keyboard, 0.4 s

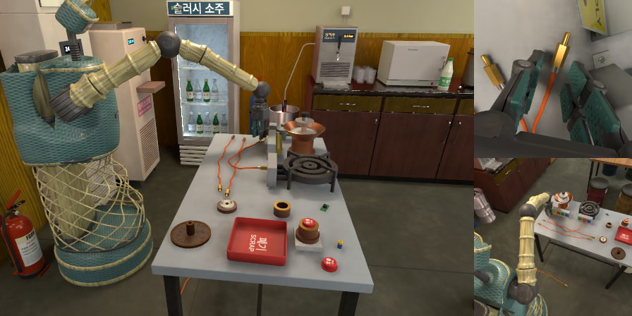R 119 598 1566, 0 100 1, 75 1 -66, 31. Camera 1448, 0 43 90, 100 0 0

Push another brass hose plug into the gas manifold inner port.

> d6 f27 w3 e1
